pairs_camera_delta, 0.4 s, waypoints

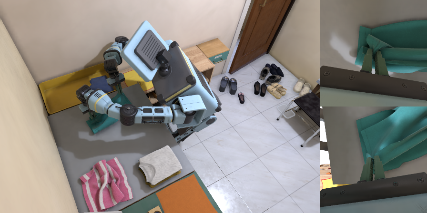R -274 -100 1704, 20 81 55, -80 46 -38, 6. L -432 65 1602, 7 71 70, 80 -46 39, 9. Base. Camera 1754, 4 -60 -80

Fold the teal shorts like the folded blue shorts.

R: position x=+8 y=-2 z=-16 rotation rx=-2.5 ry=+1.8 rz=-1.5 grip=+1 | L: position x=+4 y=+2 z=-9 rotation rx=-1.0 ry=+0.6 rz=-0.5 grip=-3 | base forward=+0 left=+0 turn_left=+0.0
